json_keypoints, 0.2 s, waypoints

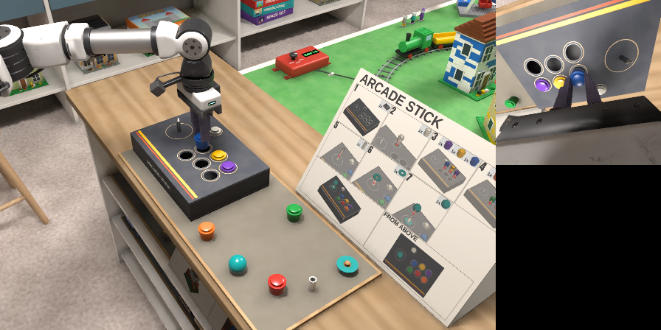R 786 29 110, 0 0 -100, 15 99 0, 23. Camera 252 -716 773, 51 57 -64, 74 -67 0
{"arm": {"points": [785.4, 29.8, 229.6, 782.6, 8.1, 109.7, 788.9, 50.8, 109.6]}}

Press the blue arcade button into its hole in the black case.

{"arm": {"points": [786.4, 29.7, 230.1, 784.2, 19.1, 110.2, 787.0, 39.3, 110.1]}}
